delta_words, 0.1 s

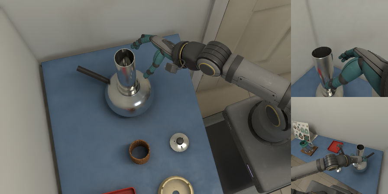R -17 945 406, -65 73 -23, -34 0 94, 74, tips 13 -4 104, 18 83 105, 3 82 105. Base. Camera 1225, -1 95 31, 100 1 0

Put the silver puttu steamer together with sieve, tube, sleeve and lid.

R right 29 down 28 near 29 cw 8 tipright 2 open 1t500500500i500500500m500500500 B500500500
